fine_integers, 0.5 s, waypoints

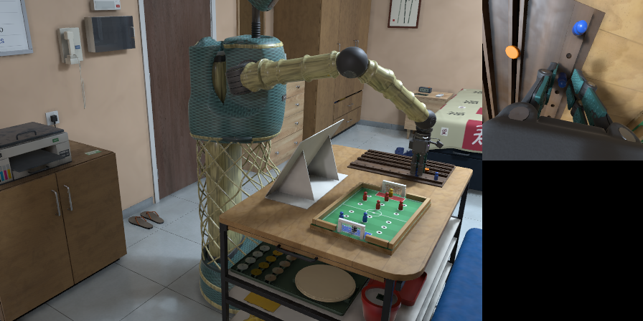R 847 -48 49, 0 0 -100, -22 -98 0, 28. Base. Camera 827 -1996 749, -37 86 -34, 92 39 -1
84696,-4777,4866,31196,-3458,-63,2758,0,0,0

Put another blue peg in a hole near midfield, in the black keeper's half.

84688,-4750,4064,31205,-3462,-22,0,-5,0,-4
